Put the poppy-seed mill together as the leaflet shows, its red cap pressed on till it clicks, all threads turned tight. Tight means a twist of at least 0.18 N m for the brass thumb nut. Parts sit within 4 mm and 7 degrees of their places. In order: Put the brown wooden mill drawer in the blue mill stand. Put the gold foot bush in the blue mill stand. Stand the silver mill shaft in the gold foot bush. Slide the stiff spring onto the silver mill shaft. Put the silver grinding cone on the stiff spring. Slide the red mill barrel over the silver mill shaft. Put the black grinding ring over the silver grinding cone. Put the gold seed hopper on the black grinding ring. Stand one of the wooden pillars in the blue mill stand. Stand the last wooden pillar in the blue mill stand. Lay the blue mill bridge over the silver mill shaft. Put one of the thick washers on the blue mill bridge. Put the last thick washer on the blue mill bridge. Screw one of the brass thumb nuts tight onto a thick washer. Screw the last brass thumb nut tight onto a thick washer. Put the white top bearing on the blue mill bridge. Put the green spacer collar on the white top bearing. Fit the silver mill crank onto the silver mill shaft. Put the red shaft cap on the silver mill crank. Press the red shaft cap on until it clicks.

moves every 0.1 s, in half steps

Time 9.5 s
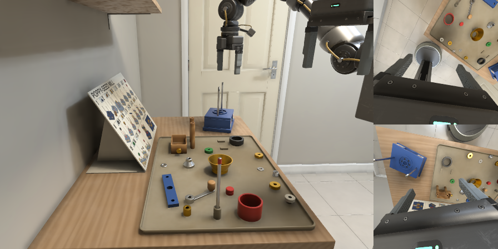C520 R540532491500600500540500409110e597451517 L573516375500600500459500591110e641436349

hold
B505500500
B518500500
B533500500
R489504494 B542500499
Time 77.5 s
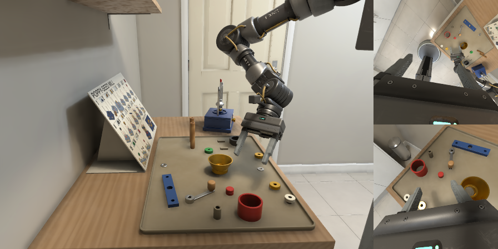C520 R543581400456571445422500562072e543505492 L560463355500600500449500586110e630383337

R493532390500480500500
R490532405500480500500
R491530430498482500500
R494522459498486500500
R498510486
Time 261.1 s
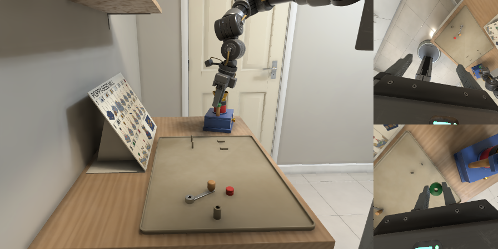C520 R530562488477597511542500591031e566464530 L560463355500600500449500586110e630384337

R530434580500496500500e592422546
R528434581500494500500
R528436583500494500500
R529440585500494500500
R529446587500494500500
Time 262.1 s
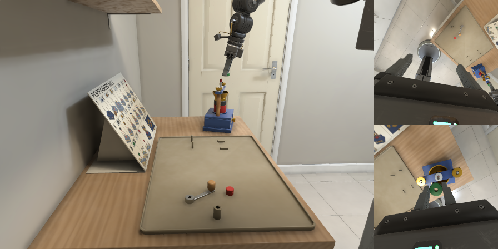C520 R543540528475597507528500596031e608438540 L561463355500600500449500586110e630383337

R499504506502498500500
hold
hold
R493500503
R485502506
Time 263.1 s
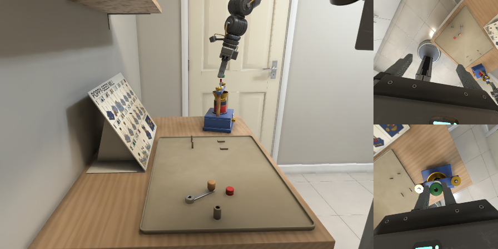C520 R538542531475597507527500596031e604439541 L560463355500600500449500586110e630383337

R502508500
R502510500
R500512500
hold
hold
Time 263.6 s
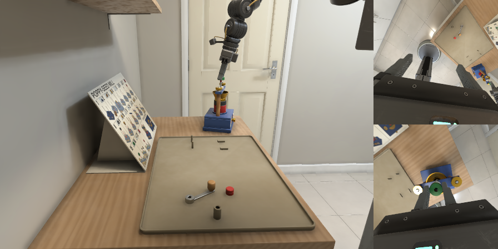C520 R538545531475597508527500596031e603441541 L560463355500600500449500586110e630383337

hold
hold
hold
R502518500
R500534500
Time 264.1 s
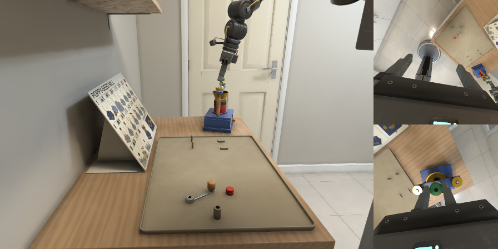C520 R539547531475597507527500596031e603441541 L561463355500600500449500586110e630383337

R500536500
R500526502
R500518500
R502510500
hold
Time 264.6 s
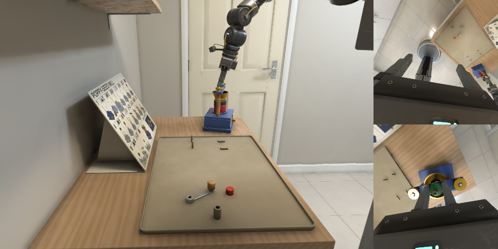C520 R538553531475597507527500596031e600444541 L560463355500600500449500586110e630383337

hold
hold
hold
R500500500498500500510
R500500498500500500509
R500500498500500500500
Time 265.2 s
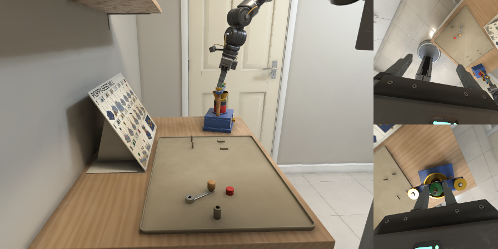C520 R539553531475597507527500596039e600444541 L560463355500600500449500586110e630383337

hold
hold
hold
R504488499
R510466498e526488502
R513450492500496500500
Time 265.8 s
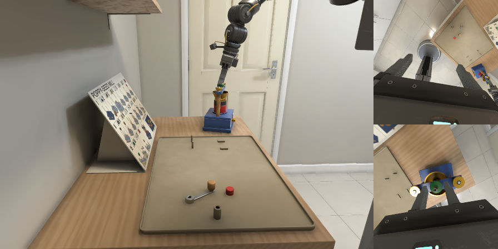C520 R540549531475597507527500596040e602443541 L560463355500600500449500586110e630383337

R510446485500490502500
R501458468501484504500
R488478444501478506500
R472500421501472506500
R462520407501472506500
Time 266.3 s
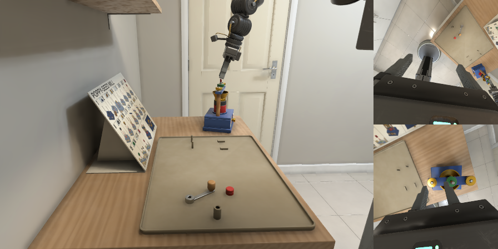C520 R537542517470595503508500600040e604440541 L561463355500600500449500586110e630383337

R459532401499474506500
R461536401499476506500
R465536400499480504500
R469536398499482504500
R471536396499484504500
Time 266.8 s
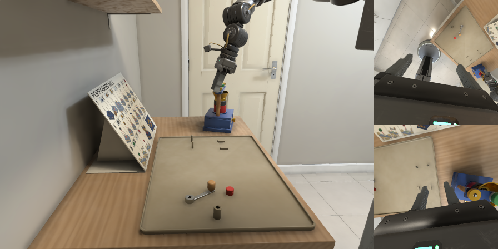C520 R527552491466594496489500599040e583451537 L560463355500600500449500586110e630383337

R471534396499484504500
R473534397499486504497
R476534395499486504500
R476534395500488502500
R477534397500488502500
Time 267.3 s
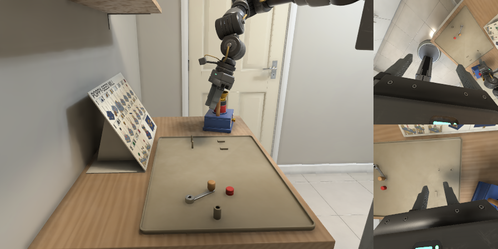C520 R520561464464593491477500597037e561468526 L560463355500600500449500586110e630383337

R478534395500488502500
R478532393500488502500e429558424
R478532395500490502500e432550417
R479532398500490502500
R482534396500490502500
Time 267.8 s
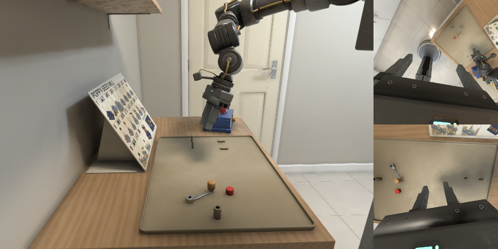C520 R514570436464592487467500594037e543483506 L560463355500600500449500586110e630383337

R482534396500490502500
R480534394500490502500
R480534394500488502500
R482534396498488502500
R481536398498488502500
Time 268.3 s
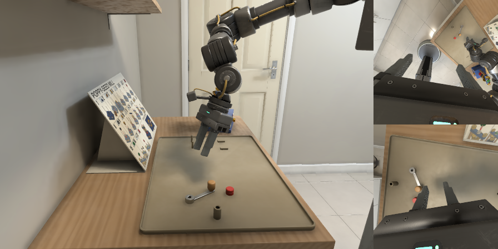C520 R509580408464592483458500591037e533495482 L560463355500600500449500586110e630383337

R481538400497486504500
R481540402499484504500
R482538416499484504500
R487532439497486504500
R491522466498490502500
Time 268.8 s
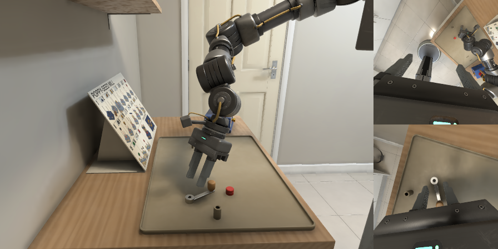C520 R505589387464591478446500584037e532503463 L560463355500600500449500586110e630383337

hold
hold
hold
hold
hold
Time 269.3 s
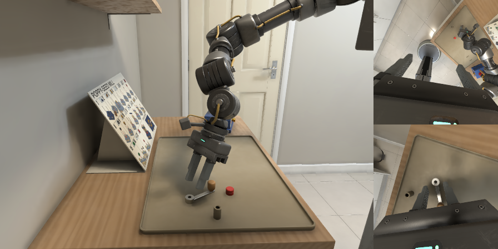C520 R504590387465591477445500584037e532504462 L560463355500600500449500586110e630383337

R495518495500498500500
R487536490
R485544490
R485540490
R489528492
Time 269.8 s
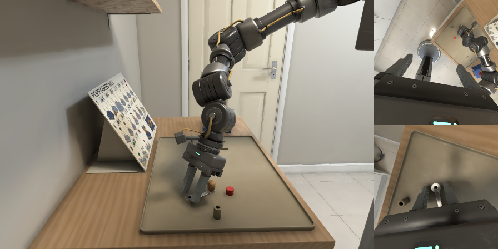C520 R501599385465591477445500583037e533507458 L560463355500600500449500586110e630383337

R495516495
R498506498
hold
hold
R500500500500500500474
hold
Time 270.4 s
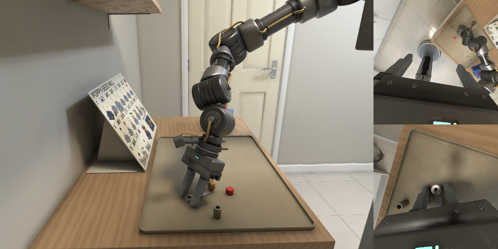C520 R501600384465591477445500583036e534508457 L560463355500600500449500586110e630383337

R500500500
hold
hold
hold
R503478509500496500500e492482513
R505456521500492500500e487468532
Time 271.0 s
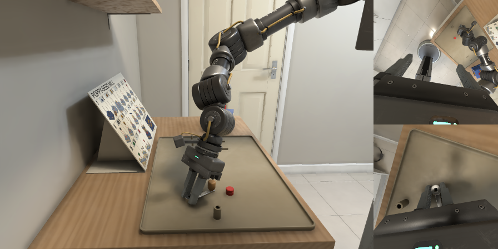C520 R501599385465591476444500583023e533507458 L560463355500600500449500586110e630383337

R509442548500490500500e488458563
R513440573500488500500
R514440591500486500500
R516444595500488500500
R517448600500490498500
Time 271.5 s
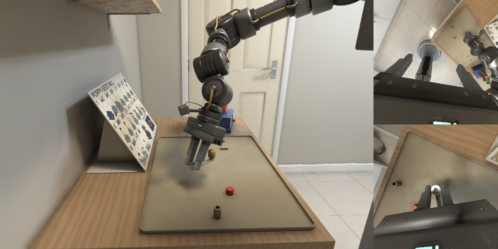C520 R504584403467590473435500576023e533496480 L560463355500600500449500586110e630383337

R517450600500490498500
R517452600500490500500
R517454600500490500500
R519456602500492500500
R518454604500492500500
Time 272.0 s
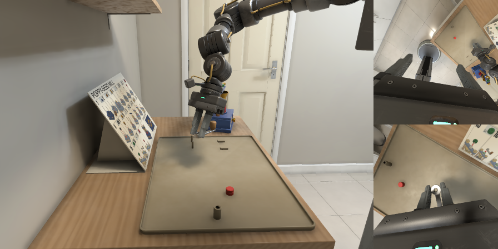C520 R508571430470591470429499571023e543482506 L560463355500600500449500586110e630383337

R518456604500492500500
R518456604500490498500
R519456602500490498500
R519456600500492500500
R521458602500492500500
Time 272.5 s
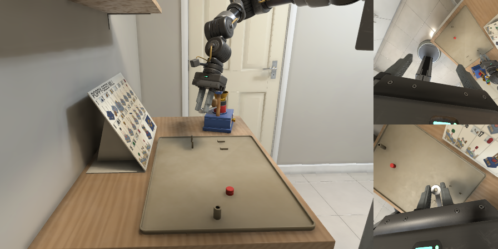C520 R513560457472591468424500565023e561468526 L560463355500600500449500586110e630383337

R523458603500490500500
R525458601500490500500
R527458603500488500500e579456536
R527460601500488500500
R529460602500488500500
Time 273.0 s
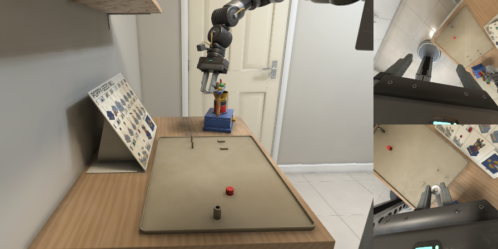C520 R520549484475590465418500557023e583454537 L560463355500600500449500586110e630384337

R533462600500488498500
R535464600500488498500
R537466601500486500500
R541466599500484500500e552468506
R545470600502482500500
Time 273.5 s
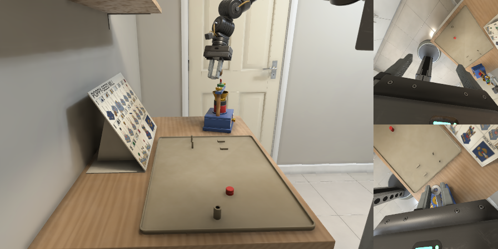C520 R529539511480590462411500546023e598444540 L560463355500600500449500586110e630384337

R548478598502482500500
R544490594500480498500
R538502581500480498500
R526518555500482500500
R516528531502486500500
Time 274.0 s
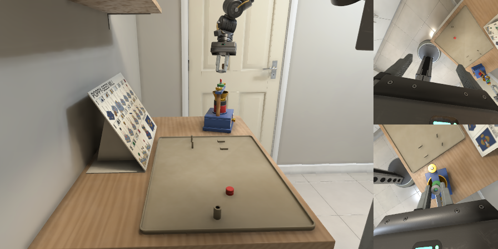C520 R540538533487590459405500530023e601439540 L560463355500600500449500586110e630384337

R506522513
hold
hold
hold
hold
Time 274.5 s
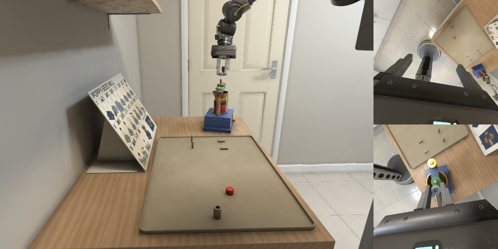C520 R541541534488591460404500527023e599440540 L560463355500600500449500586110e630384337

R498500490
R495502483
R495502479
R497502481
R498504484
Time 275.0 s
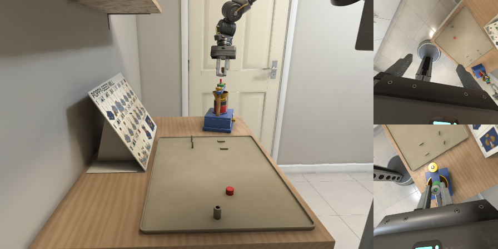C520 R540541531488591460404500527023e599440540 L560463355500600500449500586110e630384337

R499506492
R501508496
R500508500
R500510500
R500510500
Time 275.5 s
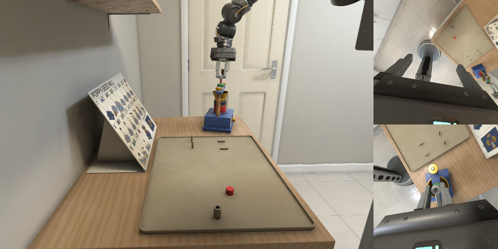C520 R539544530488591460404500527023e598441540 L560463355500600500449500586110e630384337

R500506498
hold
hold
hold
hold
R500514500e499518504
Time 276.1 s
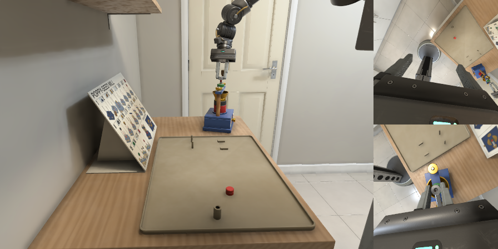C520 R539545529488591460404500527023e598442540 L560463355500600500449500586110e630384337

R500528498e491522503
R498526498e488514500
R500516500e490508498
R500506500500500500500e500508502
Re498502500
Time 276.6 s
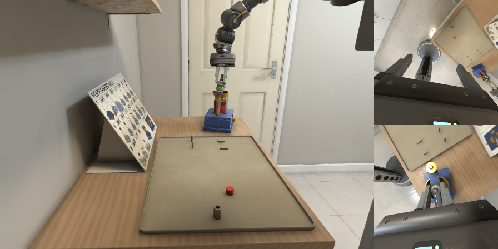C520 R539550529488591459404500527023e596446540 L560463355500600500449500586110e630384337

hold
hold
R500500500500500500510
R500500500500500500509
hold
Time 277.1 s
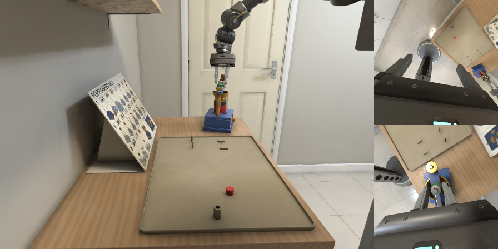C520 R539550529488591459404500527032e596445540 L560463355500600500449500586110e630384337

hold
R502494500
R505478509
R505460517
R504452515502502500500
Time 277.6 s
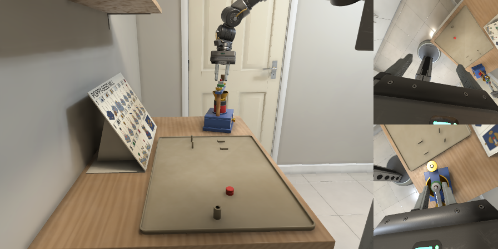C520 R540545531488591459404500527032e597443540 L560463355500600500449500586110e630384337

R499456504504504499500
R489468478507506497500
R477482452509506497500e500498500
R467496424509508497500
R462508407507508497500
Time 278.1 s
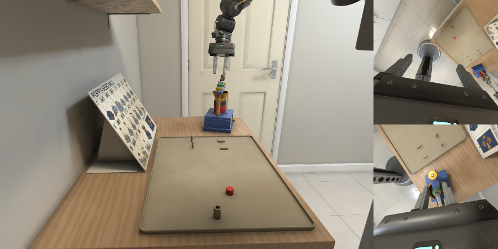C520 R536539523488593466405500533032e598440540 L561463355500600500449500586110e630383337

R467520400507506497500
R475526397506506499503
R483530396504506499500
R489532397504504499500
R493536398504504499500
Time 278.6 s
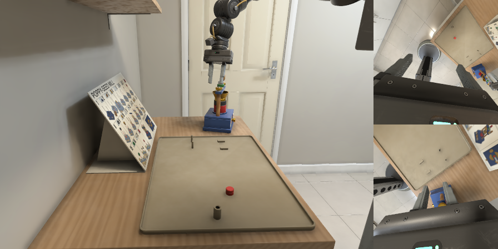C520 R529546496488595471407500537035e586447538 L560463355500600500449500586110e630383337

R493538398504504499500
R495538398
R498538396502502498500
R499538399502504498500
R501540399504504499500
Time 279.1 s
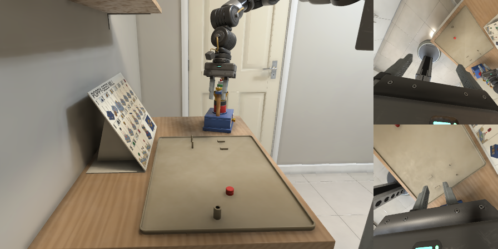C520 R528556470489596474409500540035e569460531 L560463355500600500449500586110e630383337

R501540399
R502540397502502498500
R502540397502502498500e427566432
R504540397502502498500
R503540399504502501500
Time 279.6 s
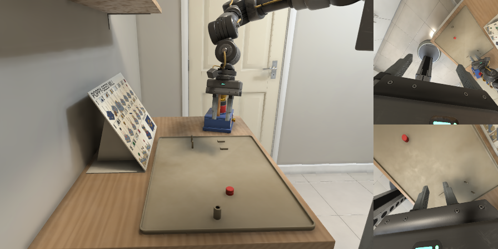C520 R529567443490597477409501542035e550478515 L560463355500600500449500586110e630384337

R503542399504502501500
R503542399504504499500
R503542399
R503542399502502498500
R505542402504502499500
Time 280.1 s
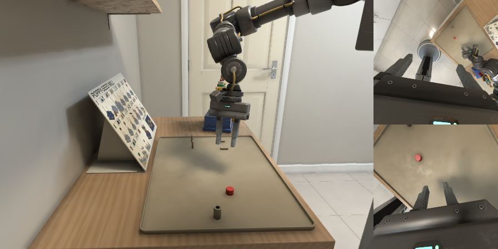C520 R529578416490598480410500544035e536494489 L560463355500600500449500586110e630384337

R505542402504504499500
R504540406504504499500
R504534424504504499500
R502526448504504499500
R500514476
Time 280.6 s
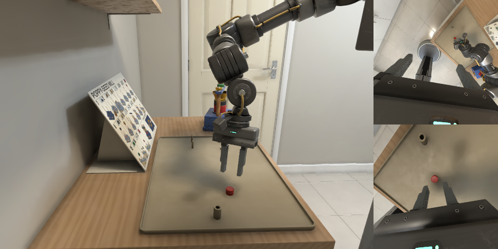C520 R530588395492598485412500548035e533504465 L560463355500600500449500586110e630384337

hold
R500498502
hold
R500502498
R499518496
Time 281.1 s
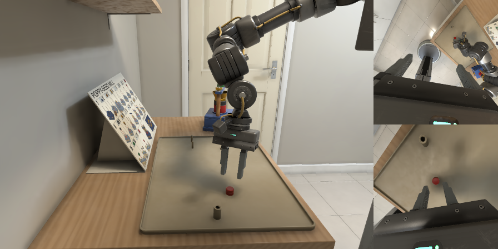C520 R530588394492598485412500548035e533505463 L560463355500600500449500586110e630384337

R497536493
R497546493
R497544495
R496532497
R498518498
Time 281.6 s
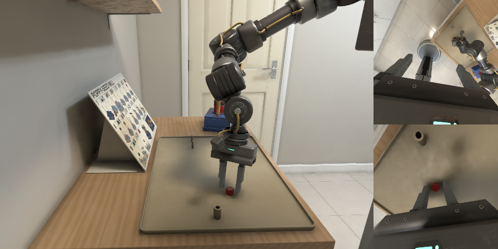C520 R529598393492599485412500548035e535510461 L560463355500600500449500586110e630384337

R501508496
hold
hold
R500498502500500500474
hold
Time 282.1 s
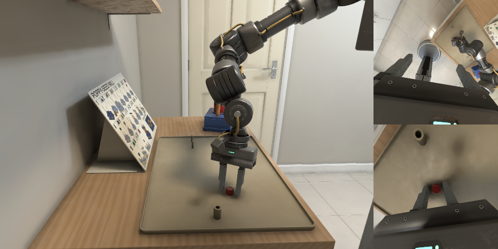C520 R529599392492598485412500548033e535510461 L560463355500600500449500586110e630384337

hold
hold
hold
hold
R501482508500502500500
R501466522500504500500
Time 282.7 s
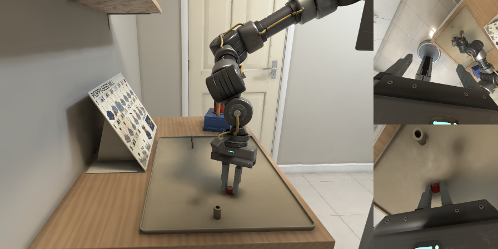C520 R529598393492599485412500548021e535509462 L560463355500600500449500586110e630384337

R503454549500504500500
R505452574500504500500e497460572
R506450592500506500500e503454589
R507452598
R507452600500504498500
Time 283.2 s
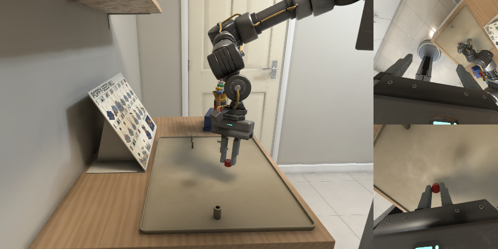C520 R530586412490598485415500552021e535500481 L560463355500600500449500586110e630384337

R507452598500504498500
R507456598500504500500
R507456600
R507456600500502500500
R509454602500504498500
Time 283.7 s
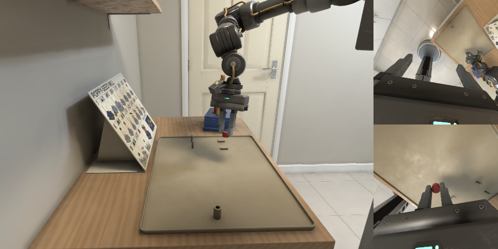C520 R532573438490598485416500554021e544486506 L560463355500600500449500586110e630383337

R507456600
R505456600500504500500
R507456600
R509456601500502500500
R507456600500504500500
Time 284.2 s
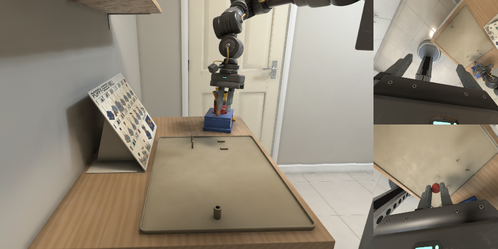C520 R534562465490598485418500557021e562467527 L560463355500600500449500586110e630383337

R507456600
R507456600500504500500
R509458601500504500500e580442534
R509458602500504500500e579448528
R509458601500506500500e574452521
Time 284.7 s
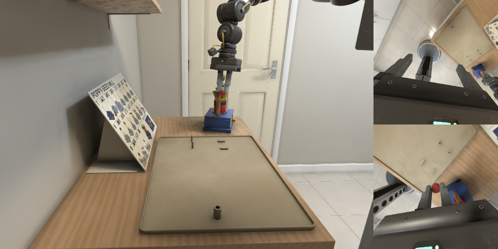C520 R536550492489598485420500560021e582450537 L560463355500600500449500586110e630383337

R511458601502506500500e569452515
R511458603502506500500e563456510
R513460603500508500500e560464507
R515462601500510500500
R518472594500510500500
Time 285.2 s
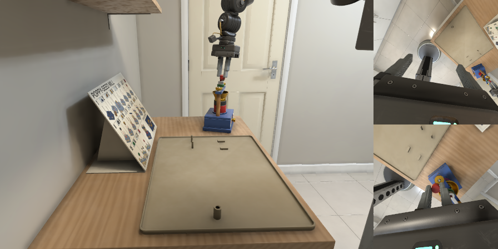C520 R539540519488598486424500565021e599440540 L560463355500600500449500586110e630383337

R519482588502512498500
R515500563502512498500
R508514538500510500500
R504514515500506500500
R501506504
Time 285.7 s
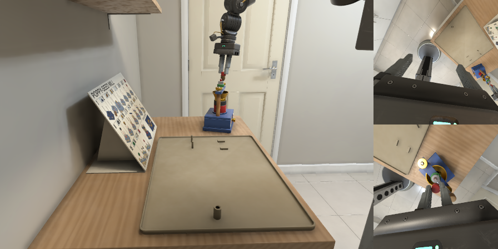C520 R542540533488598488430500571021e604437540 L560463355500600500449500586110e630383337

hold
hold
hold
hold
R495500495
R489502490
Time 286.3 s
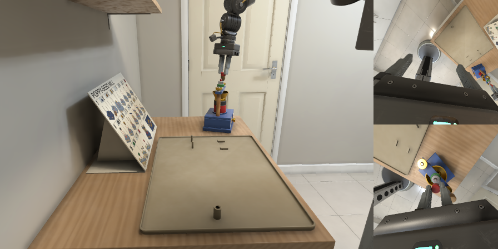C520 R541540532488599488430500571021e603438540 L560463355500600500449500586110e630383337

R486504486
R488504486
R491504491
R495504495
R498506498
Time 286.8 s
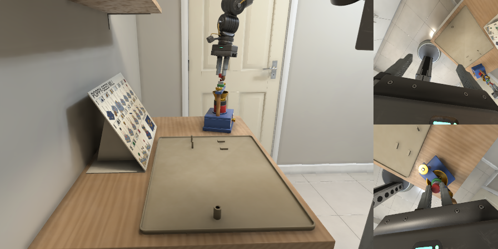C520 R539541530488599488430500571021e600439540 L560463355500600500449500586110e630383337

R500508498
R500512500
R500512500
R502510500
R502506500
